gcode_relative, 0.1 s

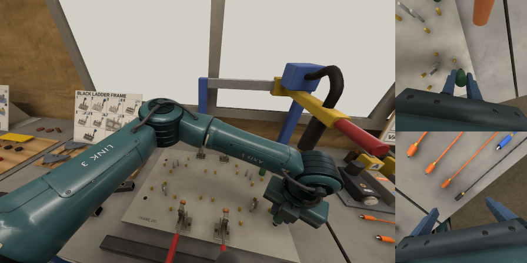R 192 -496 73, 1 0 -100, -50 -87 0, 110. L 342 -177 71, 14 -9 -99, -50 -87 1, 23. Base. Camera 117 17 465, 83 16 -54, 19 -98 0

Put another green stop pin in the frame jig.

T2 G91 G1 X-0.3 Y-0.3 Z-2.3 A0.0 B-0.2 C0.0 S13.1
